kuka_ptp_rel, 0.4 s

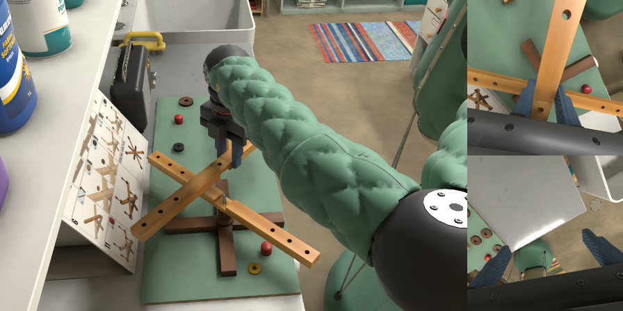R joints 110 59 -105 109 -80 88 -131, 732 -332 271, 0 0 -100, 0 -100 0, 110. L joints 110 72 -116 131 90 -81 -58, 568 349 162, 0 0 -100, -90 43 0, 29. Torso joints 699. Camera 399 1017 769, 17 -73 -66, -97 -24 1

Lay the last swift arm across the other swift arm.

R: PTP_REL {A1 -0.06, A2 -0.06, A3 -0.02, A4 -0.14, A5 0.00, A6 -0.03, A7 -0.08}
L: PTP_REL {A1 -2.25, A2 3.54, A3 -0.87, A4 0.79, A5 -3.33, A6 0.90, A7 -2.89}
L: GRIP(0.1)
